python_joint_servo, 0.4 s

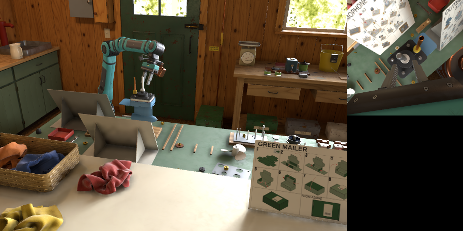R joints -55 12 73 -26 92 -96, 552 539 351, 38 -21 -90, -50 -87 -1, 40. Base. Camera 2327 1118 967, -89 -20 -41, -22 97 2
arm.servo_j([-0.967, 0.208, 1.274, -0.452, 1.603, -1.680])
arm.gripper.move(0.040)
base.move(0.000, 0.000, 0.000)

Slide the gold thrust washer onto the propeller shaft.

arm.servo_j([-0.983, 0.208, 1.264, -0.454, 1.620, -1.670])
